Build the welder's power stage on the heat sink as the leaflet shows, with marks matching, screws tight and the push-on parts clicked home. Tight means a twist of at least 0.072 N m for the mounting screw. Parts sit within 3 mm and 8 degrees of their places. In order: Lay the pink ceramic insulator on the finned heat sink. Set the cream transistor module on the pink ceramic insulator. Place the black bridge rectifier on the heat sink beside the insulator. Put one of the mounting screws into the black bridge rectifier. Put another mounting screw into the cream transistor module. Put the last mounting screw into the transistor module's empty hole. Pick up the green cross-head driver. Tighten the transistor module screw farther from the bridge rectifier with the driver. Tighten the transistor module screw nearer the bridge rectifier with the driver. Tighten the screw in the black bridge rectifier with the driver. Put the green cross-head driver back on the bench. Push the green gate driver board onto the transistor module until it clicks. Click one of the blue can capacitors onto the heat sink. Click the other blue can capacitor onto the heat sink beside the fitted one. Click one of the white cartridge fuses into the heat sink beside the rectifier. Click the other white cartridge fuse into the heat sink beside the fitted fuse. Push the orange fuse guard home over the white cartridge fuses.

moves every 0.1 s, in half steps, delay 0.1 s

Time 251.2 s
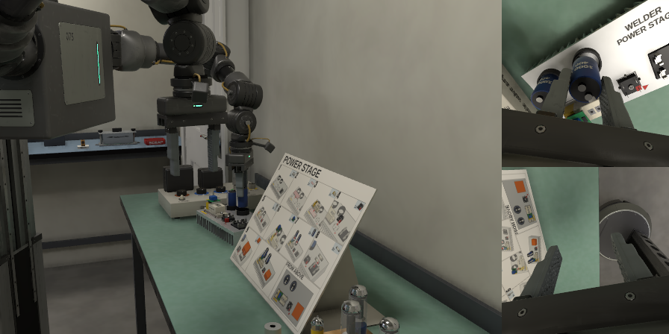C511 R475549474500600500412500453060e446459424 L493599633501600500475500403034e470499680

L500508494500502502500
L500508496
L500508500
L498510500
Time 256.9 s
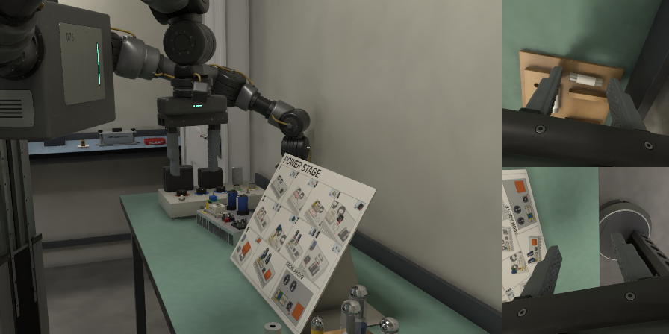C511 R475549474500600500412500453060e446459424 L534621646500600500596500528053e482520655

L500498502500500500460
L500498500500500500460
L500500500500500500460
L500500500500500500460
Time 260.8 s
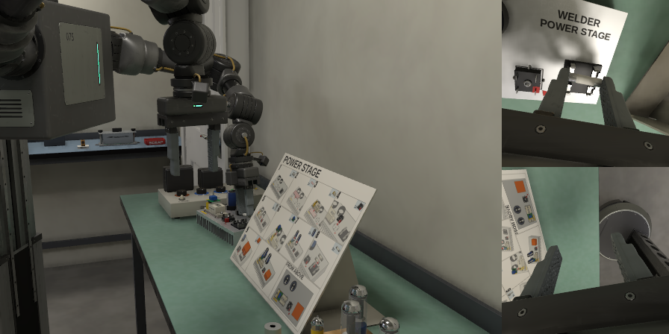C511 R475549474500600500412500453060e446459424 L497606604509599485548483414037e478510667

L500506498
L500510500
L500510500
L500508502
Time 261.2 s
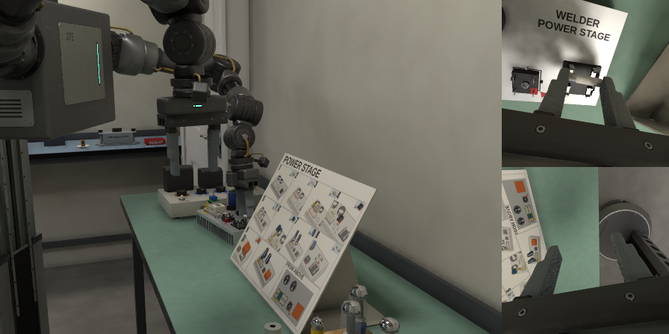C511 R475549474500600500412500453060e446459424 L497607603509599485548483414037e478511667

L500506502
L498504504
L498504506
L498504506504500502500
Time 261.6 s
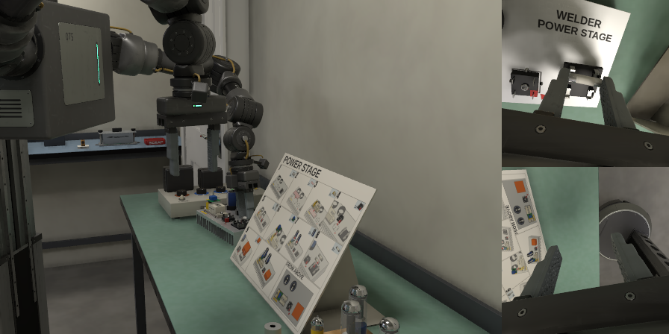C511 R475549474500600500412500453060e446459424 L497608603509598485548483414037e478512667

L498504504508500506500
L500504502514500508500
L500504502518500510500
L500506502520500510500
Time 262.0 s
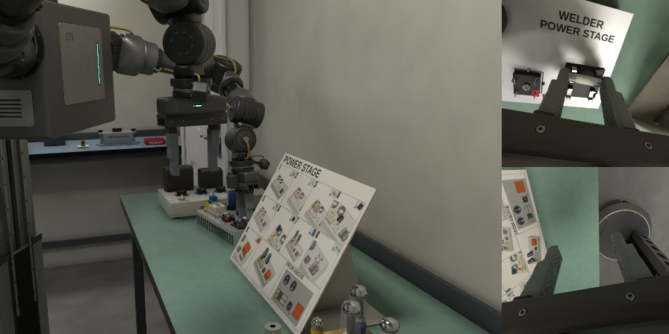C511 R475549474500600500412500453060e446459424 L496609604506599489548488413037e480511664

L500510500516500508500
L502514500510500504500
L502518500
hold
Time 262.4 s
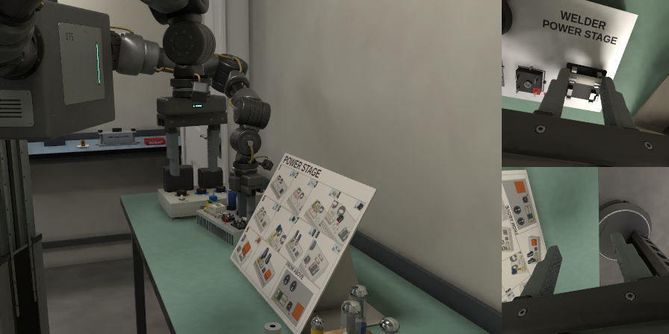C511 R475549474500600500412500453060e446459424 L497609604500600499549499413037e484511656

hold
hold
L500506500
L500498500
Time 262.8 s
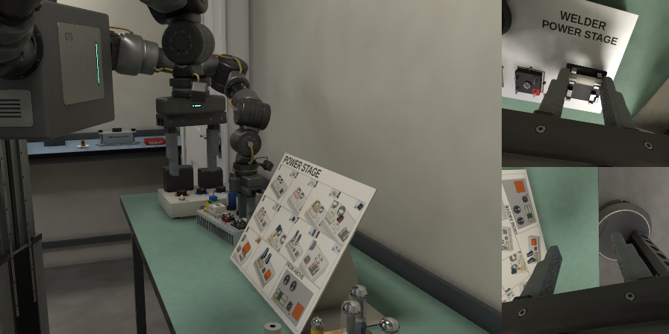C511 R475549474500600500412500453060e446459424 L497610604500600500549500413037e484511655

hold
L500496500
hold
hold
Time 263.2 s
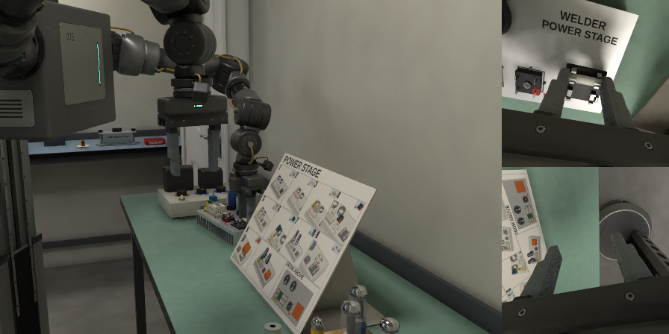C511 R475549474500600500412500453060e446459424 L497610604500600500548500413037e484511655

L500498500500500500512
hold
hold
L500500500
hold
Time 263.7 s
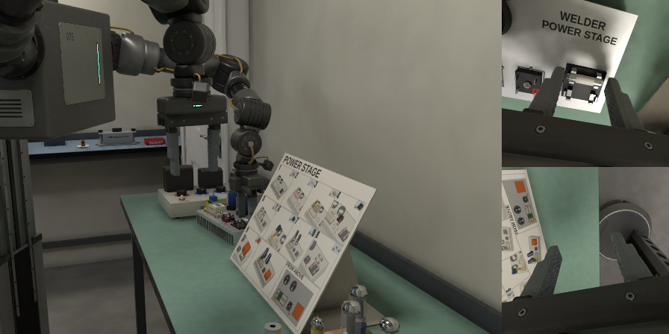C511 R475549474500600500412500453060e446459424 L497610604500600500549500413049e484511655

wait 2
L502482502500494500509
L506466506500482500500
L522464518500456500500
L533478533500432500500e494486518
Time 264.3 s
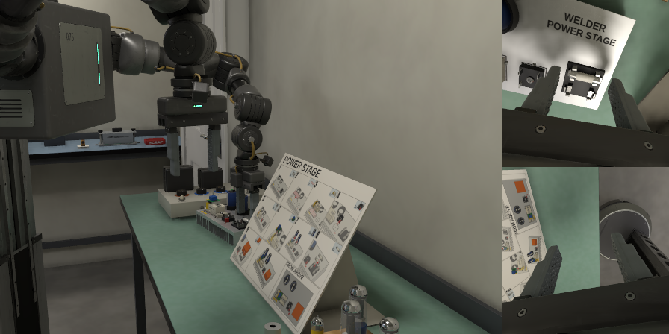C511 R475549474500600500412500453060e446459424 L498605605500600500559500419058e484508657

L541490541500416500500e489492524
L541498541500410500500e490500520
L539502537500408500500e490510516
L535504533500406500500e492510512
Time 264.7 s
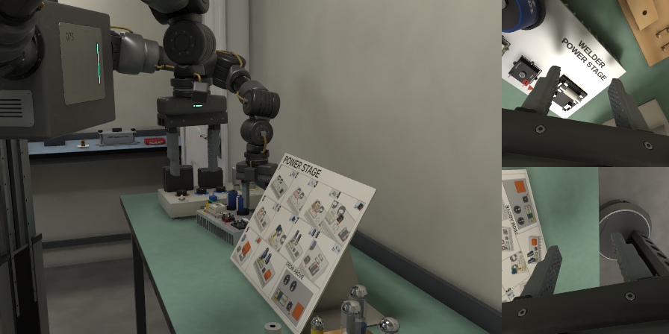C511 R475549474500600500412500453060e446459424 L506604612500600500594500465058e482508661

L533504531500406500500
L531506531500406500500
L531506531500408500500
L531506531500408500500
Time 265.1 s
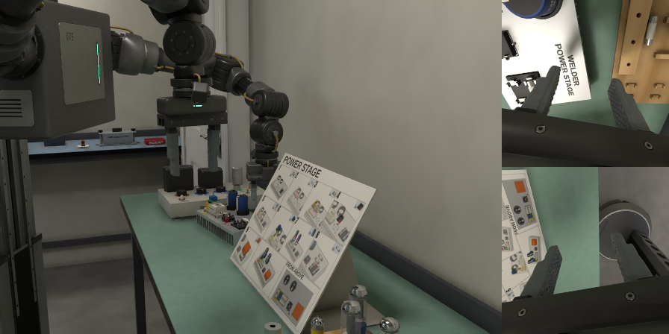C511 R475549474500600500412500453060e446459424 L512605618500600500596500527058e480511663

L531506531500408500500
L531506529500406500500
L531508529502406500500e500508496
L533508529502408500500
